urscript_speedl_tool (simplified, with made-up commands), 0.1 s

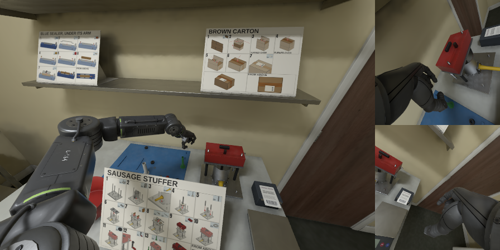R 456 277 155, 0 100 0, 50 0 87, 38, tips 13 5 105, 13 74 105, 6 36 62, -9 34 55, -18 33 50. L 9 457 526, 0 100 0, -70 0 -71, 15, tips 14 -20 90, 14 -59 91, 5 -37 63, -9 -34 55, -18 -33 50. Base. Head 30 31. Camera 773, 0 52 85, 100 0 0

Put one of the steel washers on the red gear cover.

right: speedl(in_tool([-0.003, 0.000, 0.001, 0.00, 0.00, 0.00]), a=5)
right: rq_move(136)
right: set_thumb([0.000, 0.000, 0.000])
right: set_index([0.000, 0.000, 0.000])
right: set_middle([0.000, 0.000, 0.000])
right: set_ring([0.000, 0.000, 0.000])
right: set_little([0.000, 0.000, 0.000])
left: speedl(in_tool([0.000, 0.000, 0.000, 0.00, 0.00, 0.00]), a=5)
left: rq_move(208)
left: set_thumb([0.000, 0.000, 0.000])
left: set_index([0.000, 0.000, 0.000])
left: set_middle([0.000, 0.000, 0.000])
left: set_ring([0.000, 0.000, 0.000])
left: set_little([0.000, 0.000, 0.000])
set_base([-0.018, 0.073, -0.04])
set_head([0.00, 0.00])
